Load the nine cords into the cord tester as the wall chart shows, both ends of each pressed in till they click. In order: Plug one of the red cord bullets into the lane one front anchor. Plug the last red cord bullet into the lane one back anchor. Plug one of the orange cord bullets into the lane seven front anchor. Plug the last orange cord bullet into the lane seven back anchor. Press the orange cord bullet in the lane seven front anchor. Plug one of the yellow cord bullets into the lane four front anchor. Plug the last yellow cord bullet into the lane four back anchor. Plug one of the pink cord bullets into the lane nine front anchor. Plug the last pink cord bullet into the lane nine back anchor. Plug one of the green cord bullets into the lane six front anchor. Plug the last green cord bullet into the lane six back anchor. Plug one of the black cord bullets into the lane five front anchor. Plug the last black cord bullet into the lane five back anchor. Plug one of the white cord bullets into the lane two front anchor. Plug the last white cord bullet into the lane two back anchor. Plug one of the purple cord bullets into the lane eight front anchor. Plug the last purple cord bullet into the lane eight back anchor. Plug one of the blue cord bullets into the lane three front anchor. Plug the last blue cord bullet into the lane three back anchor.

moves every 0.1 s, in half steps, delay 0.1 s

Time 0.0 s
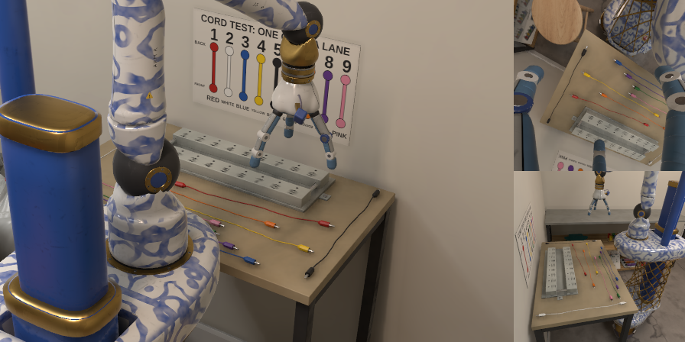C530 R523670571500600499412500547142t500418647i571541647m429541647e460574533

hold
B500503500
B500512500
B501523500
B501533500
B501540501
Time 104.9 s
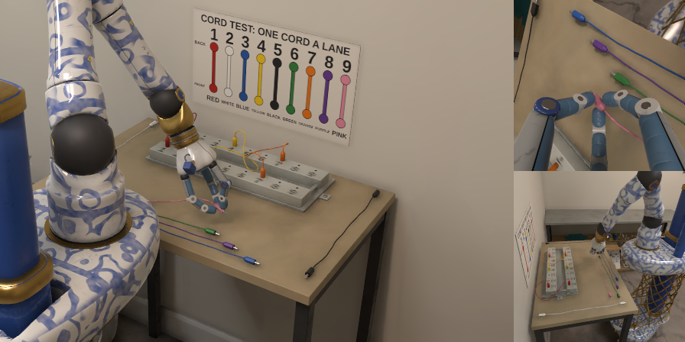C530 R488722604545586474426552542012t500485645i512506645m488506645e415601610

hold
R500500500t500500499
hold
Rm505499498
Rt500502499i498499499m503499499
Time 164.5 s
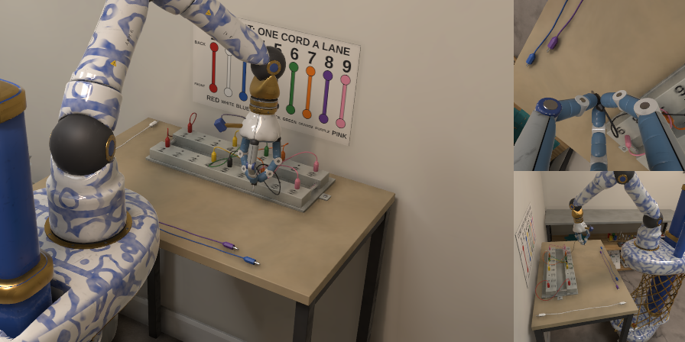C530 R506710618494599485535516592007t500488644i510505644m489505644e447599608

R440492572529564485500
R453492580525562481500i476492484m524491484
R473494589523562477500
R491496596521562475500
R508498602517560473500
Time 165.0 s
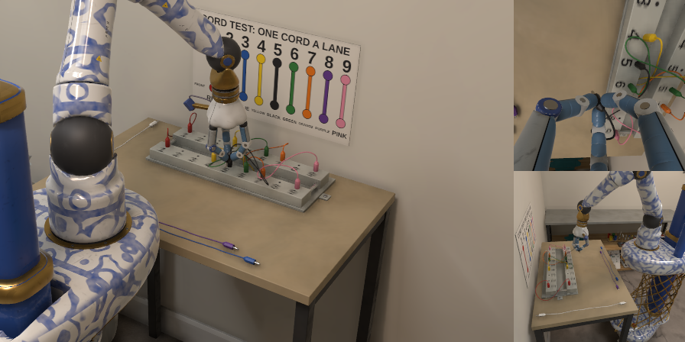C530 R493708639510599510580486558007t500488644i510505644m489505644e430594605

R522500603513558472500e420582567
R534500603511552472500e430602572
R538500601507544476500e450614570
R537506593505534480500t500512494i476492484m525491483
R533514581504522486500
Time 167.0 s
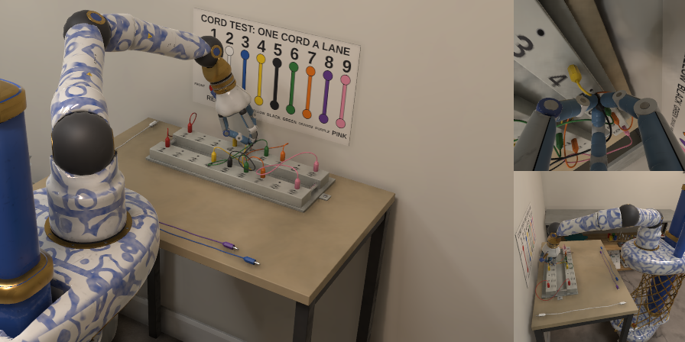C530 R506719680544590500590456500007t500489644i510505644m489505644e418637631

R500508500
hold
hold
R502504500
hold
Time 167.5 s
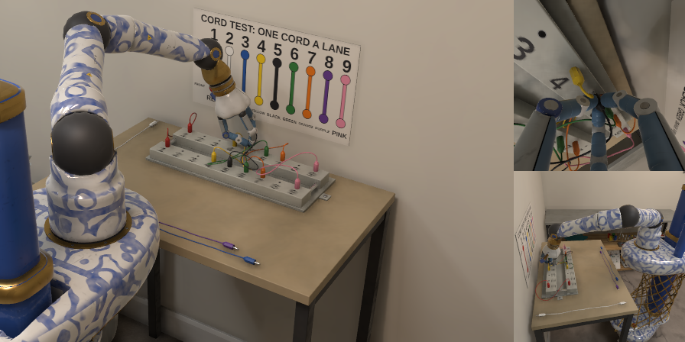C530 R505720680544590500590456500007t500489644i510505644m489505644e418638631

R502510500
R500518500
R500524500
R500524498
R502522498
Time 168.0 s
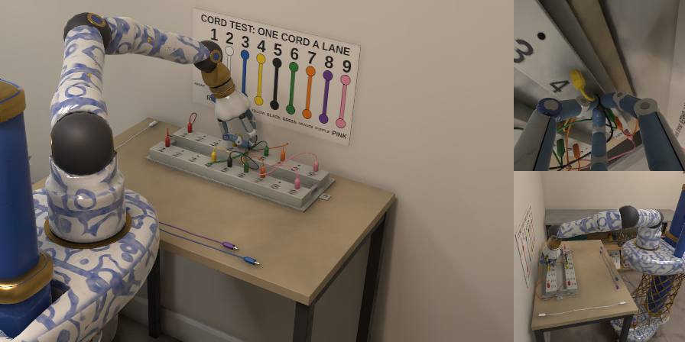C530 R505722680544590500590456500006t500490643i510505644m490506644e418639632

hold
hold
R500506500t500512494i480489487m520489487
R500502500500500500500t500503499i490495495m510495495
R500500500t500491503i505503502m495503501
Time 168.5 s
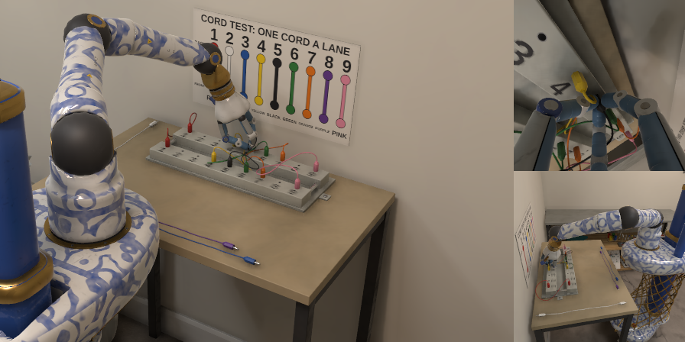C530 R505723679544590500590456500006t500490643i510505644m489506644e418639632

Rt500487503i510506502m490506502
Rt500486503i511507502m490507502
hold
Rt500490503i503502501m497502501
R500502500t500490503
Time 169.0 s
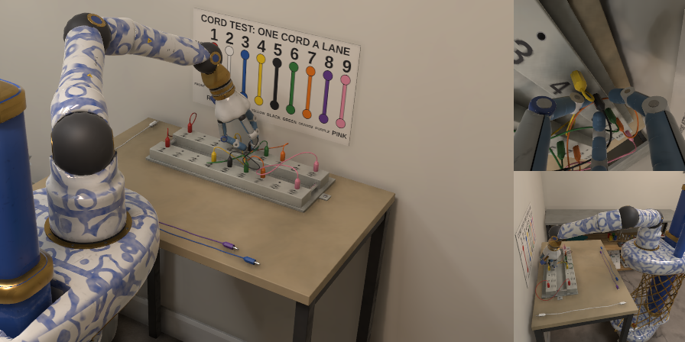C530 R505723679544590500590456500027t500481645i521512646m480512646e418639631

R500488500t500489503i499500500
R498470500500498500500t500495503i497499500m503498500e494488496
R494450502500486502500t500503501i495498500m505497500e492466488
R486438506500472506500i496497500
R473446515498454510500i499499500m501500500
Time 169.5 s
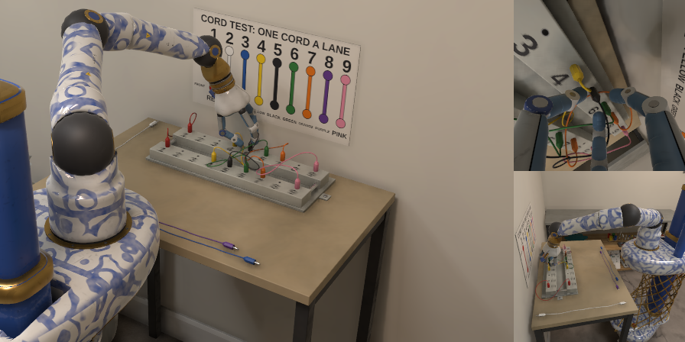C530 R505717680544590502590456504030t500475647i519511647m481511647e417635630

R461464525496440512500t500503499i498499499m502499499
R455480530494432512500t500503500i499499500m501500500
R455492530492430512500t500502499i498499499m502499499
R459496529492430512500e538468487
R461500527490430510500i499500500m500499500
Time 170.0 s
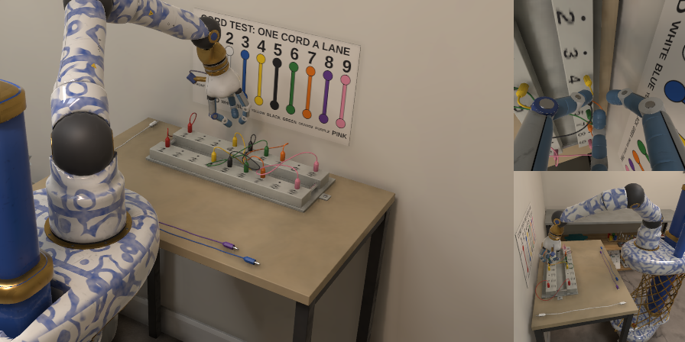C530 R494709686528594518578467553021t500481647i516509646m484509647e422618624

R461502525488428510500m500500501
R463502525488428508500t500500501i500500501
R465502525488430506500
R463502521488430506500
R463502517486430504500
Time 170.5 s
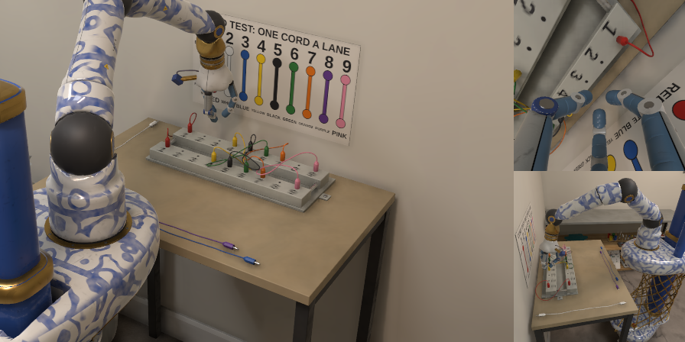C530 R483709694507598519530480593021t500481647i516509647m484509647e432616623

R461502515486430500500e512526514
R459504515486430498500e504528514
R458504513486430498500e504528514
R460502513488430496500
R460502513488430494500
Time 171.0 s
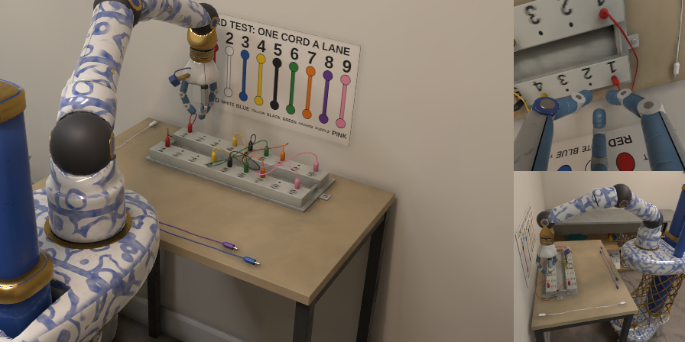C530 R472710698498600506465493594020t500481647i516509647m484509647e435622626

R463502515490430492500
R465504515490430490500
R464502513492430488500
R466502513494430488500
R467502515496430488500
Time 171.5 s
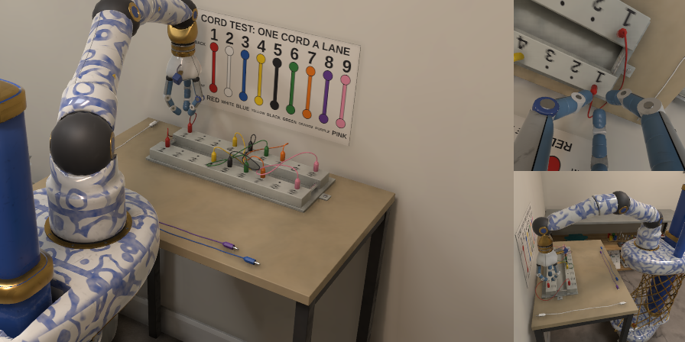C530 R462711701505600496415506552020t500481647i516509647m484509647e433628629

R469502519498430486500
R465502525500430486500e462504501
R463502529500430486500e464506499
R459504533502430486500
R457504538506430486500
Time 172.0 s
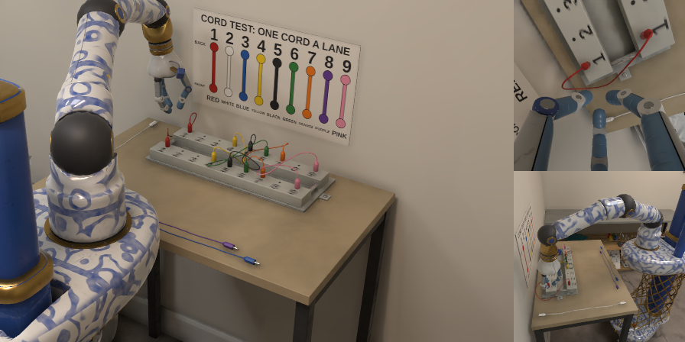C530 R453711707518598501402518488020t500481647i516509647m484509647e425629629

R455504542508430486500
R451508542508432488500
R455518538510436490500
R461530531510440492500
R473540523508450494500
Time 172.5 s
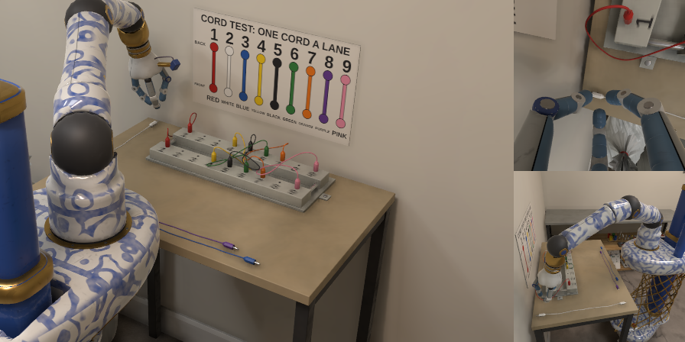C530 R441714718523595520431530434020t500481647i515509647m484509647e420629629

R486544514508464496500
R498540512506480500500
R506530510
R506516508
hold
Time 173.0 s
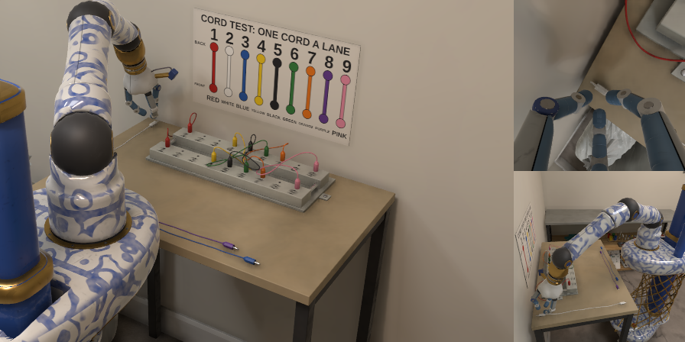C530 R438724723518594530454535419020t500481647i515509647m484509647e421632630

hold
hold
R500516500
R500532500498500500500
R502534500
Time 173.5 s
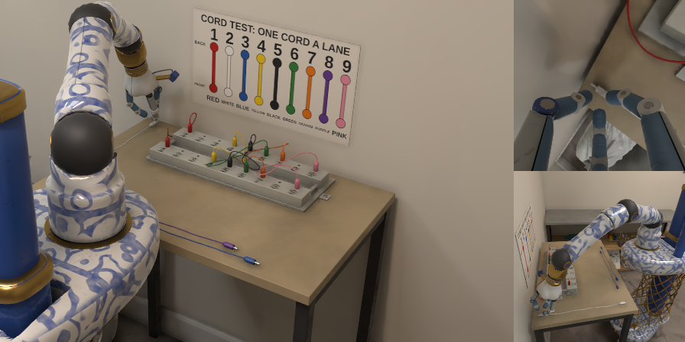C530 R438726724518594530453535419020t500481647i515509647m484509647e421634630

R502526498
R500516500
R500512500
R502508502
R504504504502498498500
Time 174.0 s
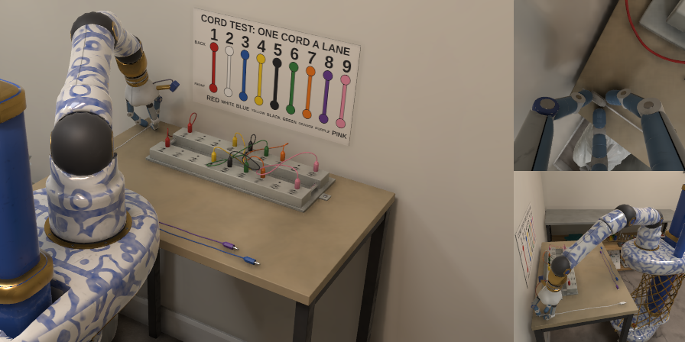C530 R438732724518594530453535419020t500481647i515509647m485509647e421638632

R504506508510500494500i501500500m499501500
R504508508516500489500t500504500i498499500m502499500e468492493
R504510504520500487500t500502499i498499499m502499499e460490491
R504508504520500489500t500505498i495498498m505497498e460492491
R504506504514500494500e476498497
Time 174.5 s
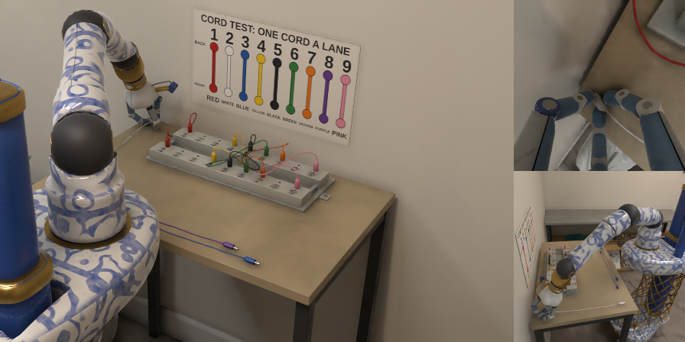C530 R439733725524589539456546423014t500484647i513507646m487507646e416636631

R504506506t500504498
R504504504
R502502502t500503499
R502496500
R502486500
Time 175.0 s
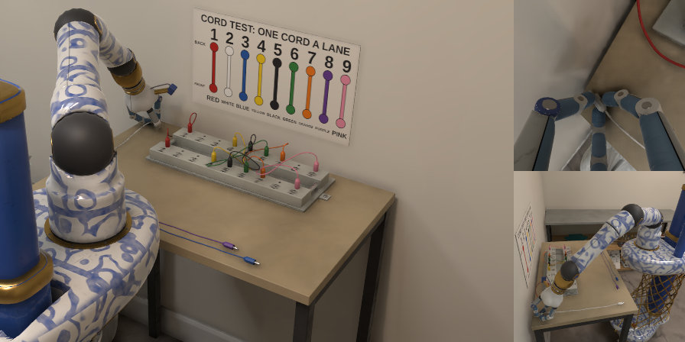C530 R440733726526586544458551425012t500485646i512506645m488506645e414636630

R502474500i496499499m504499499
R500466500t500501500
R500462500
R500460500m505499498
R500474498
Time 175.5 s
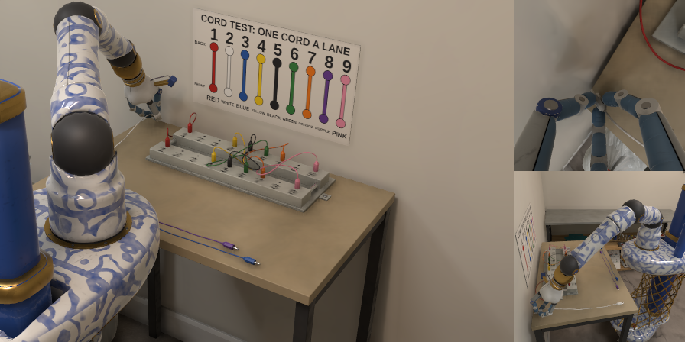C530 R440726727526586544458551426011t500486646i512506645m488506646e414631629

R500490500
hold
hold
R502480498498506500500t500502499i493497497m507498497
R504460494494514502500t500509495i485493491m515493491
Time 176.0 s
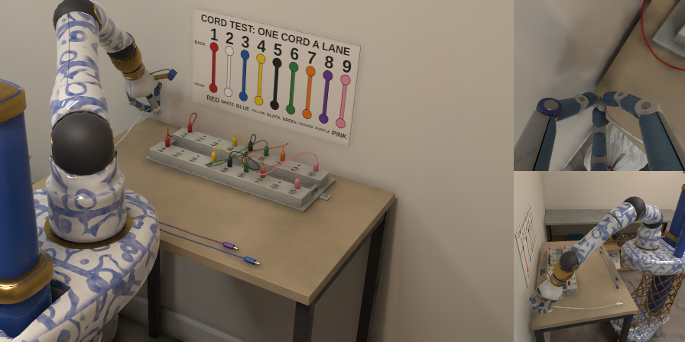C530 R440723727526586544458551425011t500486646i512506646m488506646e414629628

R509452478488532508500t500515491i478488484m523489484
R517456463484550515500i477489484m523489484
R522466453483560519500t500514492i477489484m523489483
R526480447483566521500i476490484m523489484
R528488447485568525500t500513493e522508507
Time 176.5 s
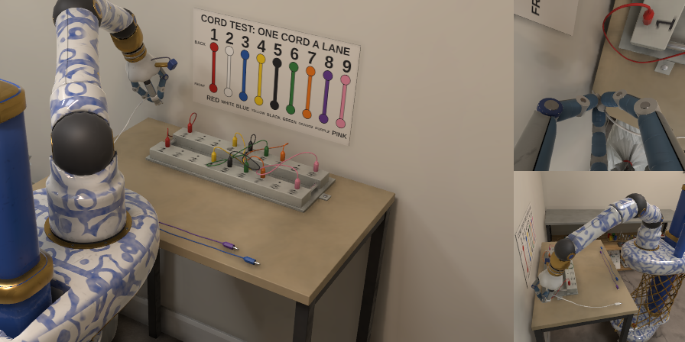C530 R443712719530592526430539440007t500489644i511505644m490505644e415626627

R526492449487570526500m524490484
R526494451489570528500
R526496451493570530500
R526496451497570530500
R524494451501568530500
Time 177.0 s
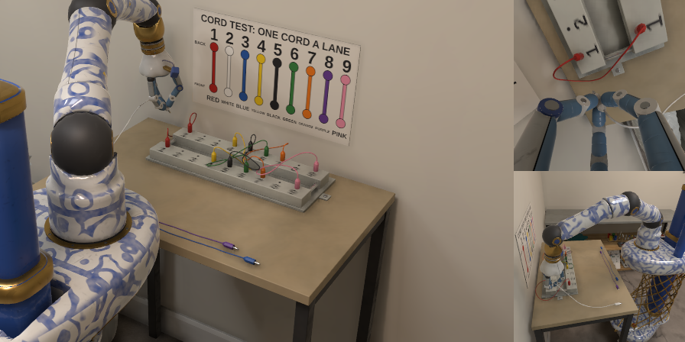C530 R450710705514599502401514494007t500489644i511505644m490505644e423625627

R524496451507568528500i475491484m524490483
R526496449509570528500e521444467
R526494447513568528500e517442463
R526494447517568523500
R524494445519568521500
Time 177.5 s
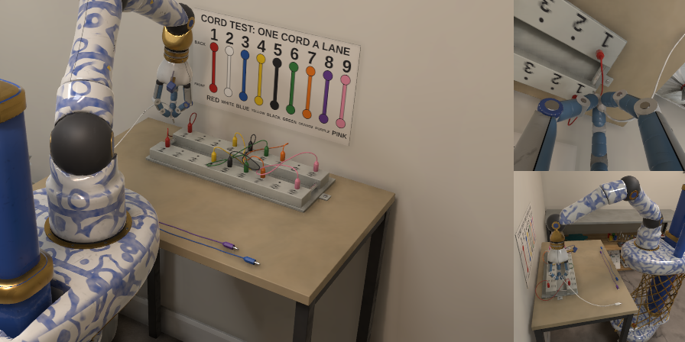C530 R456709692490599508417487555007t500489644i511505644m490505644e430611620

R524496443519566519500
R524502443521562515500t500512494i475491483m525490483
R524510445522558511500
R518526455518548507500
R511540472514538504500e526492487
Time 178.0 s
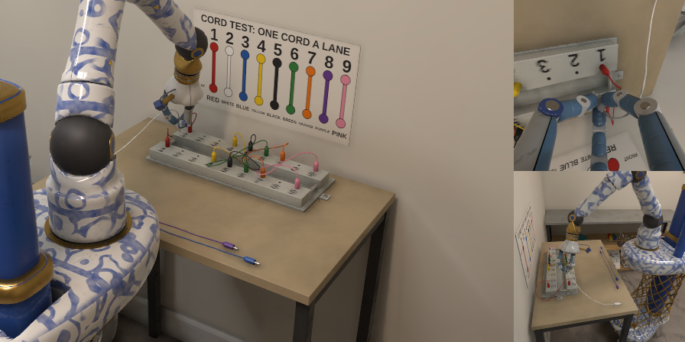C530 R462709678488593536466462586007t500489644i511505644m490505644e436596606

R506540488508522502500i474492483e520504503
R502530494502510500500
R500516498
R500506500500500500500
hold
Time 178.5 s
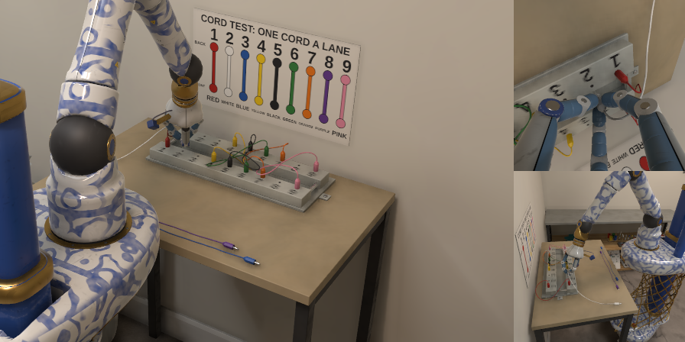C530 R464718674494590544484456588007t500490644i511505644m490505644e440596606

Rt500511494i474491482m526490482
hold
R498504502496498502500
R498510502492498504500
R500510502
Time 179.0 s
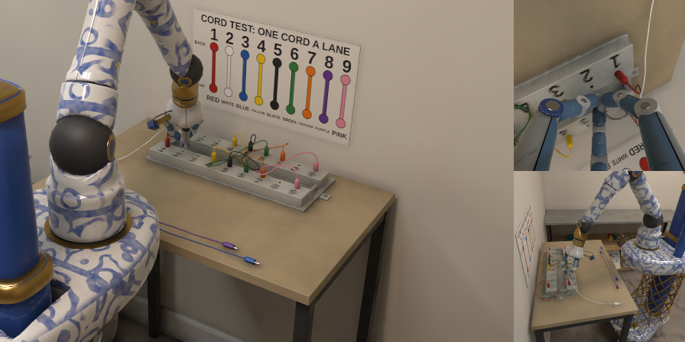C530 R464718674493590543483457589007t500490644i511505644m490505644e440597606

R500508500498500502500
R502510500t500510495i473492482m526490481
R502512500
R500508500
Rm526491482
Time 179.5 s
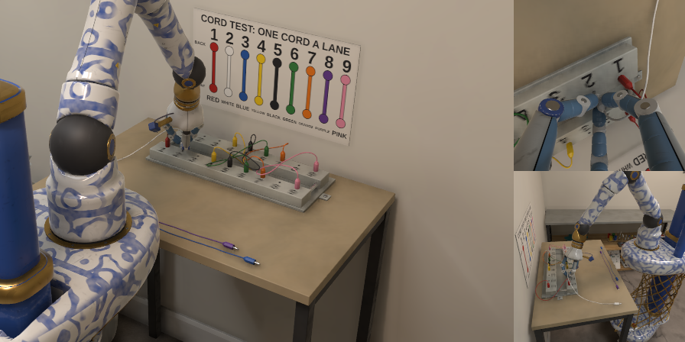C530 R464721674491591540484459590007t500490644i511506644m490505644e441599609

hold
hold
R500510500
R500518500
R500522500
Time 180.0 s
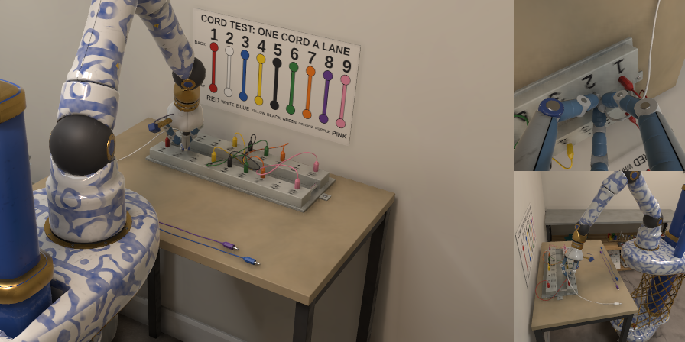C530 R464722674491591541484459590007t500490644i511506644m490506644e441599609

R500522500t500508496i474492483
R500520502
Rt500513492i478487485m522487485
R500512502
hold
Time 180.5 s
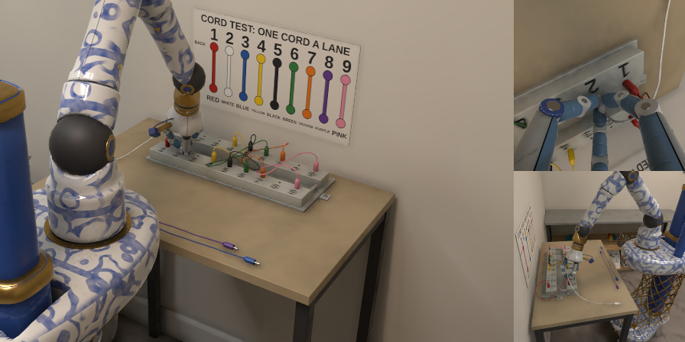C530 R464724674491591541484458589006t500491644i511506644m490506644e442600610

R500510502t500510494i483490489m517490489
R500504500t500503498i494497497m506496497
R500498500500500500500t500499500i500501500m500501500
Rt500499500i501501500m499501500
Rt500499500i501501500m499501500
R500500500t500498500i501501500m499501500
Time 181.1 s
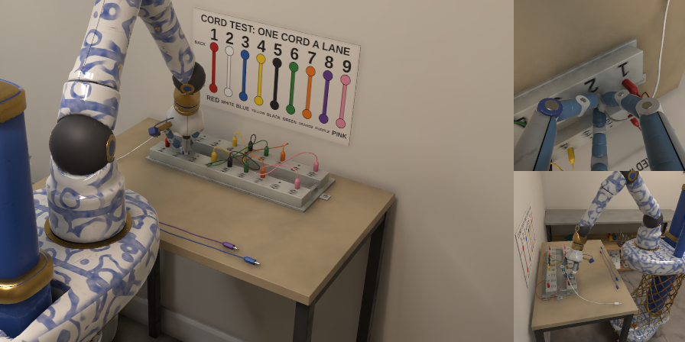C530 R464724674491591541484458589011t500489644i513507645m488507645e442600609

Rt500493500i505503500m495503500
Rt500489502i507504501m493504501
Ri506504501
Rt500492502
R500498500t500492503i501501501m498501501
R500486500t500491504
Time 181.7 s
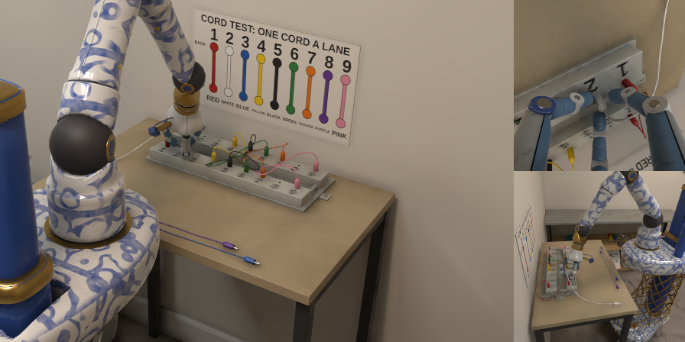C530 R464723674491591541484458589025t500482644i520511646m481511646e442600609

R500470498t500496503i499500501m501499501
R494450496498504500500t500504500i496498500m503498500
R482438495494508498500t500503499i499499500m501499500
R450450488486518498500t500503499i498499499m501499499
R419468479478528499500t500503500i498499500m502499500
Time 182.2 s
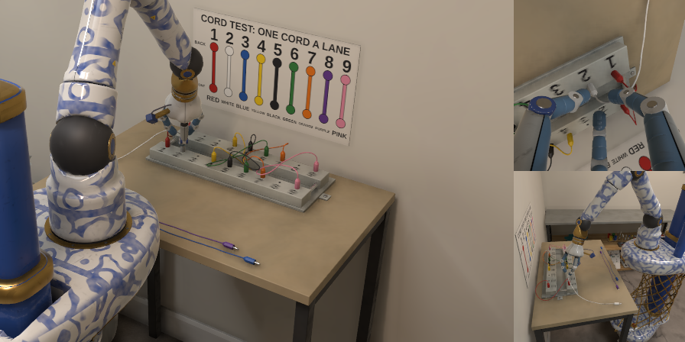C530 R462713673493592540486460590026t500479647i518510647m482510646e436594604

R401492475470536499500t500501500i499499500m501499500e370508493
R395508474464540499500m501500500e364528503
R395514474462544501500t500501500i499499500m501500500e380540506
R399516472464546505500e402544507
R401516473464546509500
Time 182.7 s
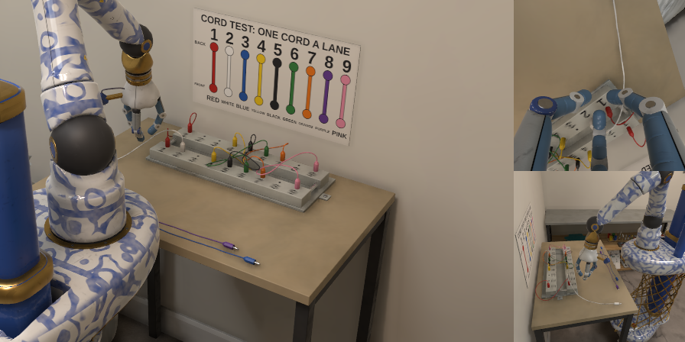C530 R438711666502599514518485597023t500480647i517509646m483510646e406597602

R403516473466544511500t500501500m501499500
R407516473470538513500m500499500
R413516475475534515500
R421516479479528515500
R431520480484522513500
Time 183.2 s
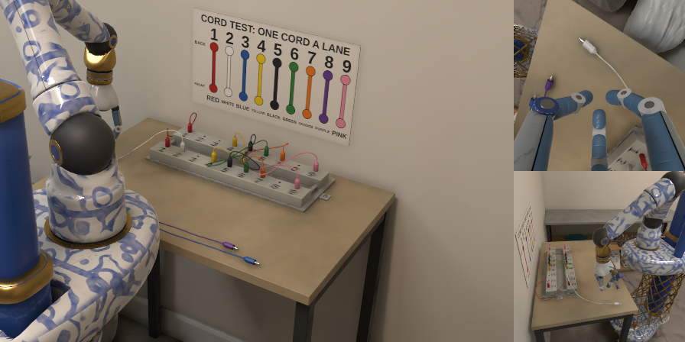C530 R412715658493599487553515584020t500482647i516509646m484509646e392606604

R445524484490516508500
R464528489494510506500e484520507
R480528495
R492526498498502502500
hold
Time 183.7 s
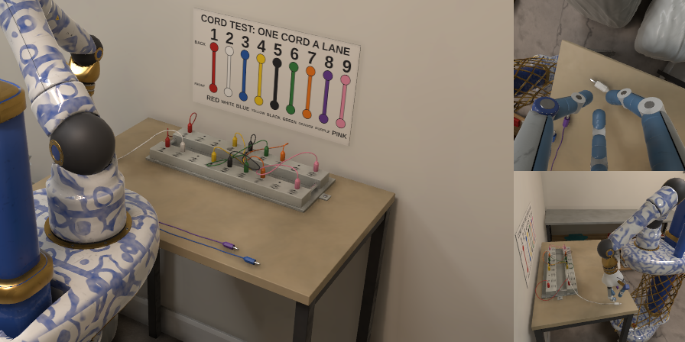C530 R400722654484597480562525574020t500482647i516509646m484509646e388611606

R502504500
hold
hold
R500518500
R500534500
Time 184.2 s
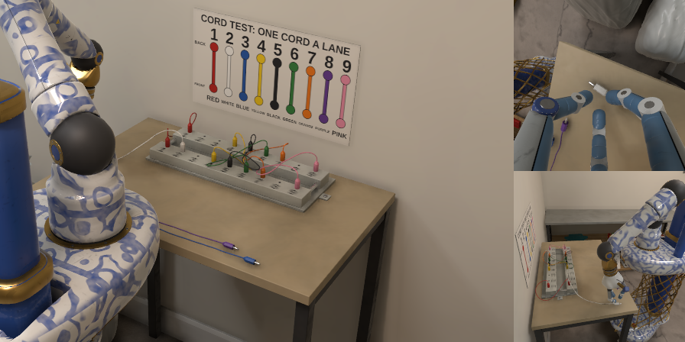C530 R399724654484597480562526574020t500482647i516509646m484509646e389612607

R500534500
R500524500
R500518498502500500500
R500512498
R498506496
